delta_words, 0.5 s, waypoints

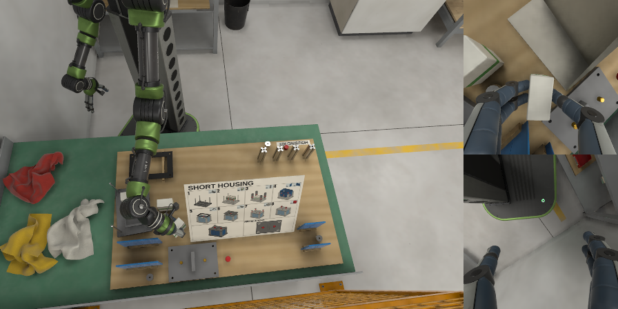R -637 1399 938, 0 100 0, -41 0 -91, 126, tips 0 -75 146, 12 74 147, -12 74 147. L -134 1166 215, 29 95 10, 76 -16 -63, 26, tips 0 19 144, 12 -23 146, -12 -24 146. Base. Camera 2075, 6 91 41, 100 -7 0

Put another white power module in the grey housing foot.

R right 0 tipaway 0t500500500i500500500m500500500 L left 10 up 70 cw 1 tipleft 1 close 15t500472485i500525490m500526490 B500500500
